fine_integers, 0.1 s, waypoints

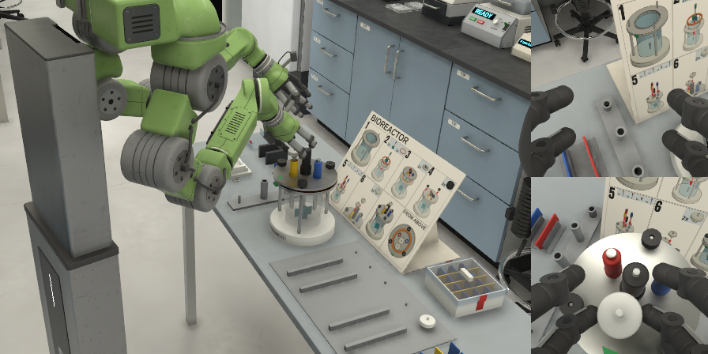R 503 -9 257, 65 13 -75, 20 -98 0, 50, tips 19 -33 147, 18 33 147, -18 23 148, -18 -24 148. L 650 158 286, 59 -42 -69, -58 -82 0, 70, tips 18 43 147, 18 -43 147, -18 -43 147, -18 43 147. Base. Camera -481 -1223 1033, 51 71 -49, 82 -57 3
50298,-933,25675,-28592,-2921,-10810,4984,1875,-3304,14679,1842,3280,14668,-1842,2332,14821,-1842,-2363,14827,65024,15804,28610,25580,-8167,11014,6959,1827,4304,14659,1842,-4255,14668,-1842,-4327,14675,-1842,4348,14681,0,0,0

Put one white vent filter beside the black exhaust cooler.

50250,-999,25064,-28575,-2920,-10827,4976,1878,-3302,14682,1842,3357,14630,-1842,1184,14515,-1842,-1208,14512,64926,15712,28599,25604,-8178,11035,6957,1806,4318,14622,1842,-4288,14669,-1842,-4348,14676,-1842,4382,14681,17,22,-4
